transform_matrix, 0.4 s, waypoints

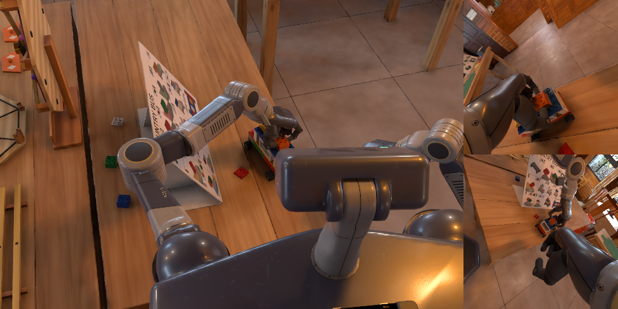R 362 -199 203, 0 0 -100, 66 75 0, 7, tips 18 31 107, 18 63 107, 7 43 74, -10 40 66, -21 39 60. L 575 -41 112, -3 0 -100, -33 94 0, 19, tips 18 -22 107, 17 -68 108, 6 -45 63, -10 -43 56, -22 -41 51. Base. Camera -291 181 1129, 64 -6 -77, -10 -99 0
right matrix: -0.747 0.664 -0.001 0.362 0.664 0.747 0.000 -0.199 0.001 -0.001 -1.000 0.203; gripper: 0.007; thumb: 0.018 0.031 0.107; index: 0.018 0.063 0.107; middle: 0.007 0.043 0.074; ring: -0.010 0.040 0.066; little: -0.021 0.039 0.060
left matrix: -0.944 -0.330 -0.027 0.575 -0.330 0.944 -0.005 -0.041 0.027 0.004 -1.000 0.112; gripper: 0.019; thumb: 0.018 -0.022 0.107; index: 0.017 -0.068 0.108; middle: 0.006 -0.045 0.063; ring: -0.010 -0.043 0.056; little: -0.022 -0.041 0.051
base: 0.000 0.000 0.000

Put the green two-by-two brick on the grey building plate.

right matrix: -0.747 0.665 0.000 0.362 0.665 0.747 -0.002 -0.200 -0.001 -0.002 -1.000 0.203; middle: 0.006 0.044 0.075; little: -0.021 0.039 0.059
left matrix: -0.944 -0.329 -0.027 0.575 -0.329 0.944 -0.004 -0.041 0.027 0.005 -1.000 0.126; gripper: 0.029; thumb: 0.016 -0.017 0.107; index: 0.016 -0.077 0.108; middle: 0.006 -0.045 0.069; ring: -0.010 -0.042 0.062; little: -0.022 -0.040 0.055
